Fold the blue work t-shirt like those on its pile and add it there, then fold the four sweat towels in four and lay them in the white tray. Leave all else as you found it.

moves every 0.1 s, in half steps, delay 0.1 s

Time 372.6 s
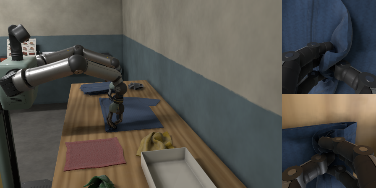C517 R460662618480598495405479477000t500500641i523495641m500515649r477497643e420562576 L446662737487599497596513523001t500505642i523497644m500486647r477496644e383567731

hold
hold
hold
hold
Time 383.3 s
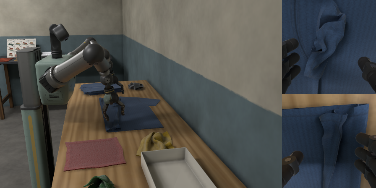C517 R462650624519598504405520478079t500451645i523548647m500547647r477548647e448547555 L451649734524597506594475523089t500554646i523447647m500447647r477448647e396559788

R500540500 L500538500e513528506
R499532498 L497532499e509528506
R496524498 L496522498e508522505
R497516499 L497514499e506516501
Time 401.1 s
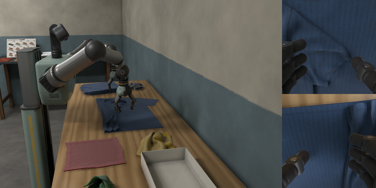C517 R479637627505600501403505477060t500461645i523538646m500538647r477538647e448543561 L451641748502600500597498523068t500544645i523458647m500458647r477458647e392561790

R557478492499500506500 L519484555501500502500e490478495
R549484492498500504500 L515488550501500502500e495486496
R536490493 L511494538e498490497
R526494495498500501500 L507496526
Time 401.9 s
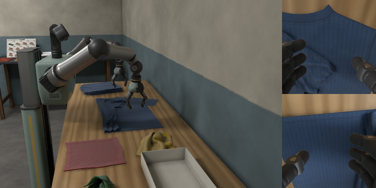C517 R494632625500600499403500477060t500460645i523538646m500538647r477538647e450542568 L456637762500600500597500523069t500544645i523457647m500457647r477457646e389556789

hold
hold
R507502500t500503500i500497500m500496500r500496500 L512500497t500496500i500503500m500503500r500504500
R517504504t500505500i500495500m500495500r500495500 L529500493t500495500i500505500m500505500r500505500
R528508506t500505500m500495500r500495500 L547502488t500495500r500505500
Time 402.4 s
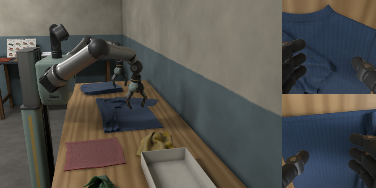C517 R495632625500600499403500477059t500460645i523538646m500538647r477537647e451542568 L457637762500600500597500523068t500544645i523458647m500458647r477458647e390556789

R535512506t500505500i500495500m500495500r500495500 L559504488t500495500i500505500m500505500r500505500
R541518509t500503500i500499500m500499500r500498500 L575508487t500497500i500501500m500501500r500502500
R548522512t500510498i500495499m500495499r500494499 L586510485t500492499i500504499m500504499r500504499
R550526511t500502500i500498500m500498500r500499500 L591512486t500499500i500501500m500501500r500501500e582484447
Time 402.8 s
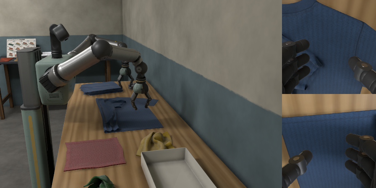C517 R502635627500600499403500477049t500466645i523533647m500532647r477532647e454544574 L470638760500600500597500523058t500538645i523463647m500463647r477463647e402551782

R547528510502500499500t500507499i500496500m500496500r500496500 L589514487i500501500m500501500
R543530508t500498500i500500501m500500501r500501500 L586516489
R540530510m500501500 L586520492e577524450
R537532509i500501500 L585522495e576534448
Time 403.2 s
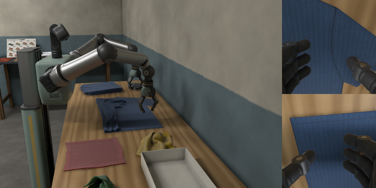C517 R513641629500600500403500477041t500471644i523530646m500529647r477529647e458549582 L491641757499600500597501523055t500536645i523464646m500464647r477464646e420550771

R536534508 L582524497500500500500
R533538507501500502500 L580532498
R530540506 L577538500501500502500
R523538506499500503500 L566542503e570566424
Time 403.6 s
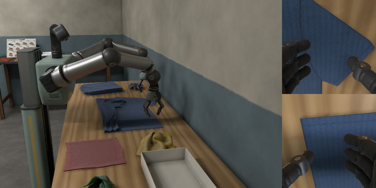C517 R522648631499600500403499477045t500468644i523530647m500531647r477530647e462556590 L509647756499600499597501523055t500537645i523464646m500464647r477464646e437558757

R518534502e512538530 L554538503
R511526502e510532520 L537530505500498500500
R506518501500500500500e507524515 L525518503
R501510502 L513508499502500499500
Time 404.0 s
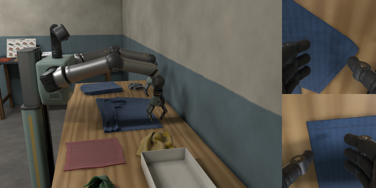C517 R526656633497600500403497477045t500468644i523531647m500531647r477530647e464564596 L521656756497600499597504523055t500537645i523464646m500464647r477464646e450571742

hold
hold
hold
L497500499
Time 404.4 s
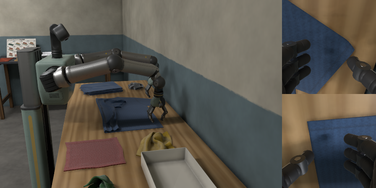C517 R527657633497600500403497477045t500468644i523531647m500531647r477530647e465565597 L523657756497600499597503523055t500537645i523464646m500464647r477464646e451574738

hold
R498504497 L496504500
R498510494 L494508499
R497518492 L494516499
R496524491 L493524500
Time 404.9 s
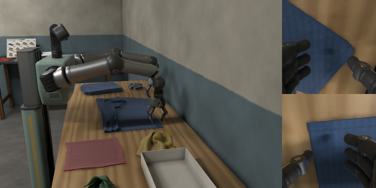C517 R527658632497600500403497477045t500468644i523531647m500531647r477530647e465566597 L523658756497600499597503523055t500537645i523464646m500464647r477464646e451574739

R496526491 L492526498
R497520492 L492520498
R498512494 L494512499
R498506497
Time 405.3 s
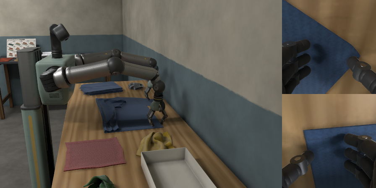C517 R527663631497600500403497477045t500468644i523531647m500531647r477530647e466568595 L522663756497600499597503523055t500537645i523464646m500464647r477464646e451575741

L497500499
hold
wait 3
R499502498 L497502499
R499504498 L496506498
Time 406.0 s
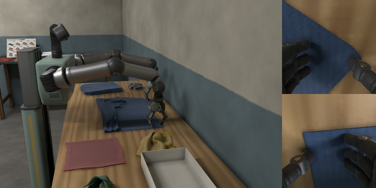C517 R527664630497600500403497477045t500468644i523530646m500531647r477530647e466569595 L522664756497600499597503523055t500537645i523464646m500464647r477464646e451576741

R497506499 L496508498
R496508498t500500501 L497506499
L497506499
L497508499
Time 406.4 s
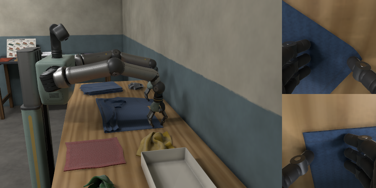C517 R527664630498600500403498477045t500468644i523531646m500531647r477530647e466569594 L522665756497600499597503523055t500537645i523464646m500464647r477464646e450576742

R497506499498500501500 L497508499500500500500
Rt500499500
L497506499
R499508498r500501500 Lt500501501m500501500
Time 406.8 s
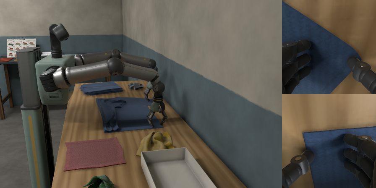C517 R527664630498600499403498477044t500468645i523530646m500531646r477530646e466569595 L522665756498600499597502523055t500537644i523464646m500464647r477464646e450576742

Rt500499501
Ri500500501
Rt500498501 L497508499t500502501
hold
Rm500499500
hold
Rt500500501i500499500m500498500r500499500 Lt500499500i500502500m500502500r500502500
R496508498t500503500i500498500m500499500 L494508499t500497500
R494508499t500507499i500496499m500497500r500497500 L493506497t500491499i500504500m500505500r500504500
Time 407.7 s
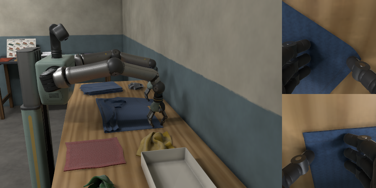C517 R527664630498600499403498477044t500469645i523530647m500530646r477531646e466569595 L522665756498600499597502523054t500536645i523464646m500464647r477464646e450576742

R493506497t500512497i500493498m500494499r500494499 L492506498t500486497i500507499m500507499r500507499
R493506497t500516495i500491498m500492498r500492498 L492508498t500484497i500508499m500509499r500509499
R494506499t500514496i500492499m500492499r500492499 L492506498t500486497i500509499m500509499r500509499
R494504499t500510497i500493499m500494499r500493499 L492504498500500500500t500489498i500508499m500508499r500508499
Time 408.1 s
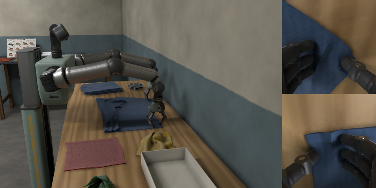C517 R526665630497600499403497477030t500478643i523525645m500525646r477526646e466569594 L521665756498600499597502523038t500525643i523470646m500470646r477470646e450576743

R494504499t500505500i500495500m500495500 L494504499i500507499m500507499r500507499
R496506498t500501501r500497500 L494506499t500497500i500505500r500505500
R496506498t500499502r500498501 Lt500500501m500503500
Rt500498502i500499501m500499501 L494506499t500502502m500502501
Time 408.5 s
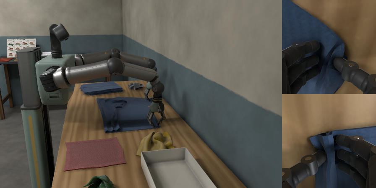C517 R525665630497600499403497477015t500486641i523519645m500519645r477520645e466569594 L520666756498600499597503523020t500516641i523478645m500478645r477478645e449575745

R496506498t500498502m500500501r500500501 L494506499r500501501
R494508499t500499501i500499501m500500501r500499501 L494506499t500500501m500501501r500501501
R494508499i500499501m500500501 L493508497t500496499i500503500m500503500r500503500
Rt500501500i500499501m500499501r500499501 L493508497t500494499i500504500m500504500r500504500
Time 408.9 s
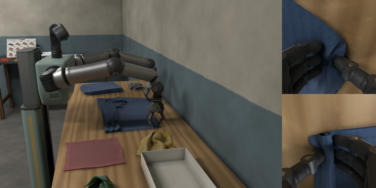C517 R525665630497600499403497477015t500484643i523517645m500517645r477518645e466569593 L520665756498600499597502523019t500517643i523480645m500480646r477480645e448574746

R494506499t500505499i500497500m500498500r500498500 L493508497t500491497i500505499m500505499r500505499
R494508499t500507498i500497500m500497500r500497500 L494506499t500491497i500505499m500505499r500505499
R494508499t500509497i500495499m500496499r500496499 L494506499i500505499m500505499r500505499
R494506499t500509497i500495499m500496499r500495499 Lt500495499i500504500m500504500r500504500
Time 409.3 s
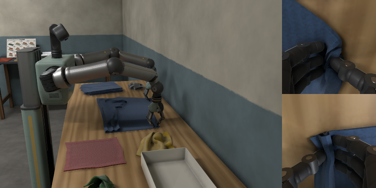C517 R524665630497600499403497477010t500487643i523514645m500515645r477515645e466568592 L518666755497600499597503523007t500510641i523485644m500485645r477485644e448574748

Ri500495499m500496499 L496506498t500496499i500504500m500504500r500504500
R496506498t500506498m500496499r500496499 L496506498m500504500
R494506499t500506498i500496499m500495499 L494506499t500496499i500503500m500504500r500503500
R494506499m500495499r500497500 L494506499t500495499i500503500r500503500
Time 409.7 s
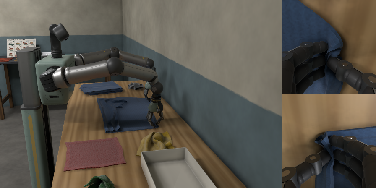C517 R524665629497600499403497477002t500493641i523510644m500513645r477511644e466568592 L518666755498600499597503523001t500507640i523489644m500488644r477489644e447573749

Rt500506498i500497500r500497500 Lm500504500
R497508499m500495499 Lt500494498i500503500m500505499r500503500
Ri500497500r500497499 Lt500494498
Rt500507497m500494499 Lm500506499
Lt500493497i500502499r500503499
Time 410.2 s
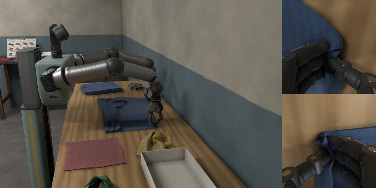C517 R523665629497600499403497477001t500494642i523507644m500512645r477508644e466568591 L517665755498600499597502523000t500506641i523492645m500488645r477492645e446573749

Rr500498500
Rr500498500 Li500502499m500507498
Ri500497499
Rm500493499
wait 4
Rt500508496
hold
R497508499501500497500 L496504498502500499500
R497504499502500492500 L496496498502500496500
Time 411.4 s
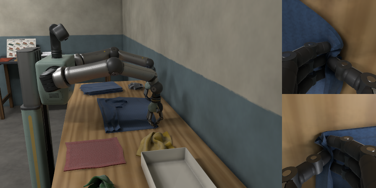C517 R523665629497600499403497477001t500493642i523506644m500512645r477507644e466568591 L517665755498600500597502523000t500506641i523493644m500488645r477493644e446573749

R496502498502500492500m500493498 L494482499501500494500
R494498499503500493500t500508497 L492470498t500493497
R494492499503500493500r500498500 L489460498i500501500
R493486497502500492500i500498500 L484454494501500497500r500501500
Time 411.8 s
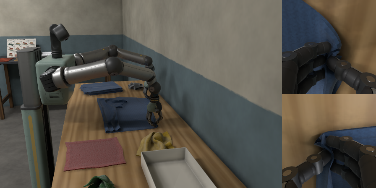C517 R523664629503600501403503477000t500494642i523505644m500512646r477506644e465567586 L516661755501600500597499523000t500505641i523494644m500488646r477494644e444569753

R492484498502500492500 L478450493t500493497
R490484499503500493500t500508496m500491497r500498499 L471450492i500501500
R489486498503500493500i500498499 L466454491499500498500r500501500
R488486496500500493500m500490497 L463458491t500493497m500509497r500502500
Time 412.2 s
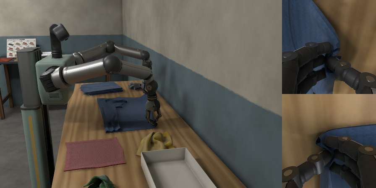C517 R521661629508600502403508477000t500495642i523504644m500513647r477505644e464564581 L512650754502600501597498523000t500505642i523495644m500487646r477494644e438562758

R486488497500500493500 L457460489501500497500i500501500
R484488498503500493500i500499500 L455464489t500492497
R483488496503500493500 L451468487
R484490494503500493500 L448470486500500500500i500501500m500510497
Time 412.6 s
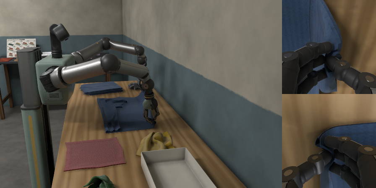C517 R519658629513599504404514477000t500495642i523503644m500513647r477505644e462561575 L503642751504600501597495523000t500505642i523496644m500487646r477496644e429556766

R482492495501500494500 L445476485499500498500t500492496r500501500
R482492495500500493500 L443480485i500501500m500511497r500502500
R482494498502500492500 L440484484499500498500t500492496i500501500e456490528
R481496496503500493500 L440488484501500497500e456486524
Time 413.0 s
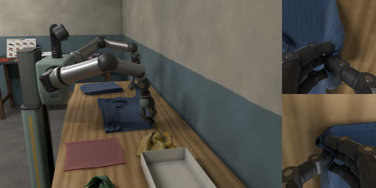C517 R515656628519598504404519477000t500495642i523503644m500513647r477505644e460559570 L491636749506600501597494523000t500504642i523496644m500487647r477496644e420554773

R481498496503500493500 L440494484t500491496i500501500m500512496r500501499e458484520
R482498495503500493500 L440500484i500501500r500501499e461492521
R482500495501500494500 L440504484500500500500e463504524
R482500495500500493500 L440508484501500497500i500501500e464510526
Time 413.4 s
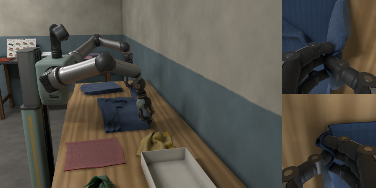C517 R512656627523597506406524478000t500495642i523503644m500513647r477505644e458559565 L478636746507600502597492523000t500504642i523497644m500487648r477498644e410551778

R482502498502500492500 L443514485r500501500
R481504496503500493500 L445518485
R482508495501500494500 L448522486499500498500i500501500
R486508497500500493500 L452526488
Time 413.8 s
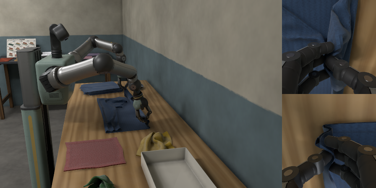C517 R508656626529596507407529478000t500495642i523503644m500513647r477504644e457559561 L466639743509600502597491523000t500504643i523498644m500486648r477498644e403555784

R486508497502500492500 L455532489m500513496
R486510497503500493500 L459536488502500499500
R488512496503500493500 L465538490
R491512497502500492500 L468542492499500498500t500490495
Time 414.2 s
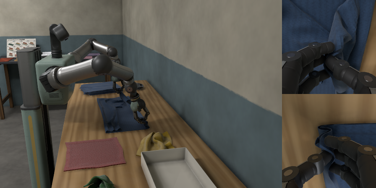C517 R506658626534594508409535479000t500495642i523503644m500513647r477504644e456560558 L457646740511599503597489523000t500504643i523498644m500487648r477498644e398560788

R492512498500500493500 L472544494499500498500m500513495r500501500
R490512499501500494500 L477546494501500497500
R494512499501500494500 L483542496i500501500
R496512498501500494500 L489536498501500497500
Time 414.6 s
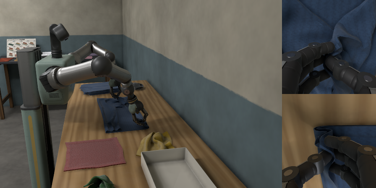C517 R504661625538592509411540479000t500495642i523503644m500513647r477504644e455561556 L451656739512599503597488523000t500504643i523498644m500487648r477499644e397565790

R496510498502500496500 L494528499
R497506499501500497500 L497520499m500514495
R499504498r500499500 L499512498
hold
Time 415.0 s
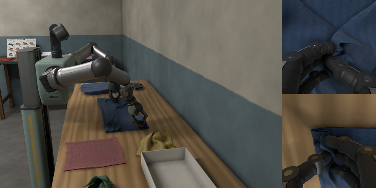C517 R504662625541591510412542479000t500495642i523503644m500513647r477504644e456563556 L451661739513599503596487523000t500504643i523499644m500487648r477499644e398568790

hold
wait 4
R494498499502500499500 L492498498
R489496498 L486496497501500497500
R488496496t500504498i500502500m500492497r500501500 L485494495t500495498i500497501m500511496r500498501
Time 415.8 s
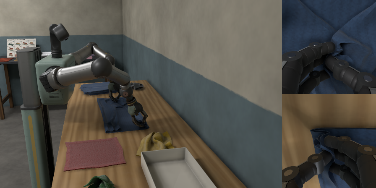C517 R504663625541591510412542479000t500495642i523503644m500513647r477504644e455563555 L450662739513599503596487523000t500504643i523499644m500487648r477499644e397568791

R488496496t500497501i500506502m500496499r500505502 L488494496t500501500i500495502m500508497r500495502
R491496497t500489503i500511503m500502500r500510503 L491496497t500510502i500489503m500501499r500489503
R492496498t500491503i500507502m500499499r500506502 L492496498t500507502i500494502m500505498r500494502
R493494500t500490502i500507501m500503499r500507501 L492496498t500510502i500493501m500501498r500493501
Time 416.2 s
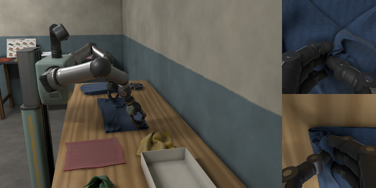C517 R502662624541591510412542479003t500492643i523508645m500513647r477508645e454563554 L448660738514599503596485523001t500506643i523494646m500488648r477494645e396569791

R493494500t500496501i500503500m500501500r500502500 L492494498t500504501i500498500m500501499r500498500
R493494497497500507500t500495500i500505500m500504500r500505500e499488506 L492494498499500503500t500505500i500495500m500496500r500495500
R495494496495500515500t500498500i500502500m500502500r500502500e501484513 L493494497499500506500t500501500i500498500m500498501r500498500
R497488499496500519500t500495500i500505500m500505500r500505500 L493490497t500504500i500495500m500495500r500495500
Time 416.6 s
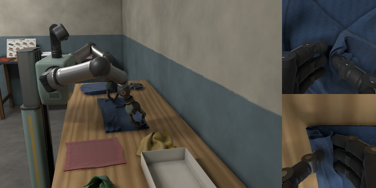C517 R500660624539591510411541479013t500484645i523514646m500515646r477514646e454561554 L446659738513599503596486523007t500514645i523489646m500489646r477489646e395569792

R496484500496500519500t500498500i500502500m500502500r500502500 L493484497499500503500t500502500i500498500m500498500r500498500
R494474499495500518500t500495500i500505500m500504500r500505500 L492474498499500506500t500505500i500495500m500495500r500495500
R497464499495498518500t500498500i500502500m500502500r500502500 L496464500499500506500t500502500i500499500m500498500r500499500
R502454499496500519500t500495500i500505500m500505500r500505500 L500454500t500504500i500496500m500495500r500496500e494478494
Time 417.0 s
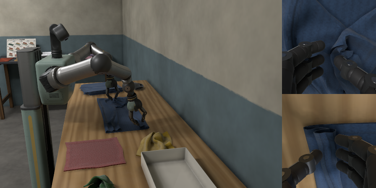C517 R499657624526596506406527478020t500480645i523518646m500518646r477518646e455558557 L445656738510599503597490523014t500517645i523485647m500485646r477485646e394567791

R504448500496500519500t500498500i500502500m500502500r500502500 L503448501500500504500t500502500i500499500m500498500r500498500e497470492
R510448501495500518500t500495500i500504500m500504500r500505500 L508448502499500506500t500505500i500495500m500495500r500495500e501472490
R514454503495500518500t500498500i500502500m500502500r500502500 L516454502499500506500t500502500i500498500m500499500r500498500
R515466505496500519500t500495500i500505500m500505500r500504500 L517466504499502506500t500504500i500495500m500496500r500496500
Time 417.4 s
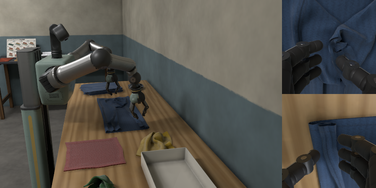C517 R500646624512599503404513477027t500477645i523522646m500522646r477522646e454552562 L446645738507600502597493523022t500520645i523482647m500481646r477481646e393562790

R514476503496500517500t500493500i500507500m500507500r500507500 L515476505t500507500i500493500m500494500r500494500e507476488
R507486500497500509500t500490500i500510500m500510500r500510500 L508488502499500503500t500510500i500491500m500490500r500491500
R500494500499500503500t500489500i500511500m500511500r500511500 Lt500511500i500489500m500489500r500489500
Rt500491500 L497500499t500512500i500489500m500488500r500488500
